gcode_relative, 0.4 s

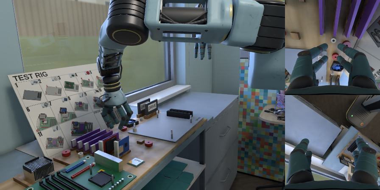R 409 -339 265, 0 0 -100, -55 83 0, 112, tips 19 -66 131, 19 66 131, -19 66 131, -19 -66 131. L 541 169 57, 1 -14 -99, 99 11 -1, 23, tips 19 20 131, 19 -19 131, -19 -20 131, -19 20 131. Base. Camera -4 783 342, 56 -80 -22, -82 -56 -5

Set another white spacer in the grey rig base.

T2 G91 G1 X1.1 Y0.5 Z-6.4 A0.1 B-0.2 C0.1 S22.8
